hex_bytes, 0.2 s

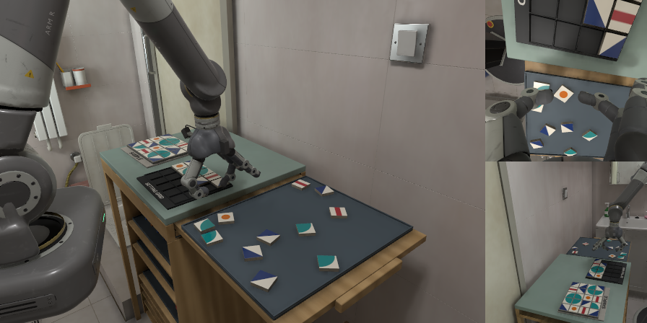R -87 436 803, 2 100 3, 73 -4 68, 41, tips 0 -34 158, 30 122 160, 0 31 160, -30 122 160. Base. Camera 1341, -1 41 91, 100 3 0

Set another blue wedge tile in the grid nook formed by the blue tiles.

5D473A7F97FB804760BA480080080080080A7F480080080080080A7F4800800800
